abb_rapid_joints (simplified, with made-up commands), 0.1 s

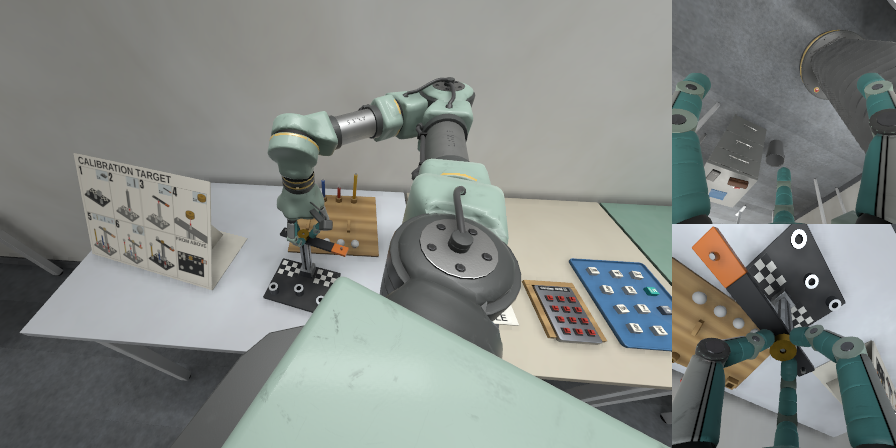R joints 89 80 -91 137 -127 105 166, 325 -352 188, 4 1 -100, 79 61 3, 24, tips 0 -20 146, 17 5 146, -17 16 147. L joints 123 56 -87 117 -111 138 -76, 360 274 430, 0 0 -100, 0 -100 0, 142, tips 0 82 147, 71 -41 147, -71 -41 147. Torso joints 413. Base. Head -59 48. Camera 65 -68 646, 34 -57 -75, -86 -52 0
T_ROB_R: MoveAbsJ [88.6,79.5,-91.3,136.6,-127.0,105.0,166.2], v10, fine, tool0;
T_ROB_R: g_MoveTo 24.5;
T_ROB_R: Set_thumb [0.0,-19.6,146.3];
T_ROB_R: Set_index [17.2,5.2,145.8];
T_ROB_R: Set_middle [-16.6,16.1,146.8];
T_ROB_L: MoveAbsJ [123.4,56.0,-86.5,116.9,-110.8,138.4,-76.0], v10, fine, tool0;
T_ROB_L: g_MoveTo 142.1;
T_ROB_L: Set_thumb [0.0,82.0,146.6];
T_ROB_L: Set_index [71.1,-41.0,146.5];
T_ROB_L: Set_middle [-71.1,-41.0,146.5];
Set_torso [413.0];
Set_base [0.0,0.0,0.0];
Set_head [-58.8,48.2];

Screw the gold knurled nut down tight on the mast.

T_ROB_R: MoveAbsJ [90.3,79.7,-90.4,135.5,-125.7,107.0,162.6], v80, fine, tool0;
T_ROB_R: g_MoveTo 31.5;
T_ROB_R: Set_thumb [0.0,-25.1,145.8];
T_ROB_R: Set_index [21.7,9.7,145.3];
T_ROB_R: Set_middle [-22.1,17.0,146.2];
